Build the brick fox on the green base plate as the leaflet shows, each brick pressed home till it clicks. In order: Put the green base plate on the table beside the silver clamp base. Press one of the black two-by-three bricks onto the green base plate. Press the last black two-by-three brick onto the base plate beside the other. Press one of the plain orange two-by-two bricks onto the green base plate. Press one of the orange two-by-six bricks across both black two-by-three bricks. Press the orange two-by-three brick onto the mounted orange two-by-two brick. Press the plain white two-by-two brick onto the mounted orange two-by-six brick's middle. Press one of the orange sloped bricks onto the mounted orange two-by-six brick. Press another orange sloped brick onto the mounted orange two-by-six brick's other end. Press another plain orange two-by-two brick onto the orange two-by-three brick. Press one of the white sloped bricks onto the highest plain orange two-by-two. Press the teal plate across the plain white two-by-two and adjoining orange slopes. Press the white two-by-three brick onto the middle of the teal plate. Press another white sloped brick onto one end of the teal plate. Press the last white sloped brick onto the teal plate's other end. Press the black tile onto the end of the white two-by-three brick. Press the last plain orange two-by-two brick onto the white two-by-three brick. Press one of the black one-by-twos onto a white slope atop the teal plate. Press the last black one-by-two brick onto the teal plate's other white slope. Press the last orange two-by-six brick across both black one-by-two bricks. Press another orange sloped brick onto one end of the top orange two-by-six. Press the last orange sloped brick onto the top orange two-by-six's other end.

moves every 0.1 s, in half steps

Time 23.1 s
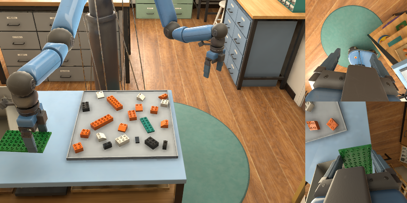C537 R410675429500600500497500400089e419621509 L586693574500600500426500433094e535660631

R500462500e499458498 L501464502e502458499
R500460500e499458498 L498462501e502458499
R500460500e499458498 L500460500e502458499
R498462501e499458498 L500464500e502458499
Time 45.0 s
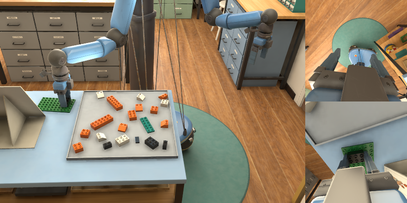C537 R408704520500600500492500400046e464649577 L644679585500600500426500433094e592645641

R500504500499500498509
hold
hold
R499498498
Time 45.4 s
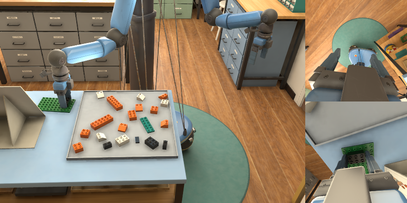C537 R408704520500600500493500400055e464650577 L644679585500600500426500433094e593645641

R499480498
R502462499500498500508
R516454489
R537456477500494500500
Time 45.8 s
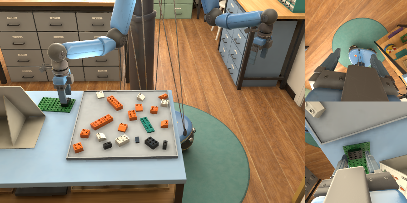C537 R410696518500600499494499400055e464649577 L644679585500600500426500433094e592645641

R560468461500488500500
R580482447502482499500
R590490440502478499500
R592496439500476500500
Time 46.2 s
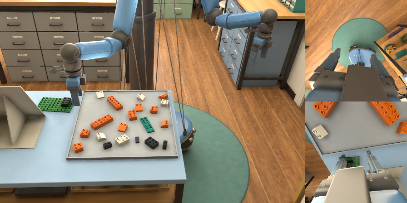C537 R428691506500600500509500400063e468650574 L644679585500600500426500433094e592645641

R591498442499476498500
R590498443499474498500
R588498441499472498500
R590498440500472500500
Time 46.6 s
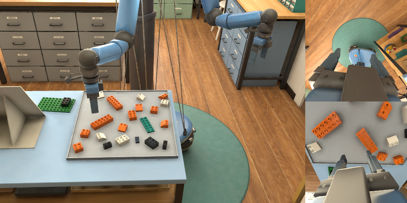C537 R448690494500600500529500404063e473649569 L644679585500600500426500433094e592645641

R591498442500472500500
R591498442499472498500
R590496440499472498500
R591496442499472498500
